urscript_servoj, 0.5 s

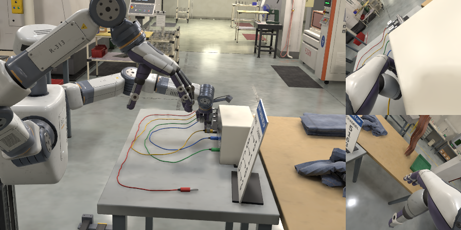R joints 12 124 22 79 121 -90 3, 402 -489 1312, 0 0 -100, 100 0 0, 96, tips 15 -12 123, 21 106 124, 4 106 125, -13 107 122, -28 104 102. L joints 99 34 -118 45 74 -79 99, 717 477 909, 7 0 -100, -12 -99 -1, 10, tips 14 -33 124, 23 -57 125, 6 -58 125, -10 -42 56, -22 -42 51. Torso joints 612. Base. Camera 327 -1346 1562, 12 95 -30, 99 -11 3
servoj([0.2156, 2.1601, 0.3870, 1.3856, 2.1114, -1.5646, 0.0540]) # right
rq_move(0) # right
set_thumb([0.015, -0.012, 0.123]) # right
set_index([0.021, 0.106, 0.124]) # right
set_middle([0.004, 0.106, 0.125]) # right
set_ring([-0.013, 0.107, 0.122]) # right
set_little([-0.028, 0.104, 0.102]) # right
servoj([1.7342, 0.5899, -2.0591, 0.7930, 1.2836, -1.3817, 1.7362]) # left
rq_move(229) # left
set_thumb([0.014, -0.033, 0.124]) # left
set_index([0.023, -0.057, 0.125]) # left
set_middle([0.006, -0.058, 0.125]) # left
set_ring([-0.010, -0.042, 0.056]) # left
set_little([-0.022, -0.042, 0.051]) # left
set_torso([0.612])
set_base([0.000, 0.000, 0.0000])

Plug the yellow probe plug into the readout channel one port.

servoj([0.2137, 2.1603, 0.3874, 1.3844, 2.1121, -1.5639, 0.0536]) # right
servoj([1.7234, 0.5723, -2.0540, 0.7598, 1.2848, -1.3760, 1.7237]) # left
rq_move(255) # left
set_thumb([0.018, -0.058, 0.114]) # left
set_index([0.021, -0.045, 0.120]) # left
set_middle([0.005, -0.046, 0.119]) # left
set_little([-0.021, -0.041, 0.052]) # left
